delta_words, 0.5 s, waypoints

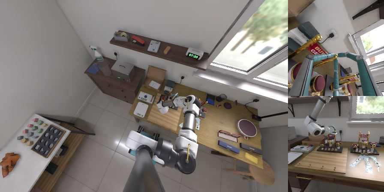R 396 1055 515, 66 19 73, 71 -49 -51, 12, tips 0 -13 199, 11 6 199, -10 6 200. Base. Camera 1259, 0 91 42, 100 0 0

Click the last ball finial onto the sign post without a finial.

R up 1 tipaway 0 open 3t500498500i501501500m498501500 B500500500
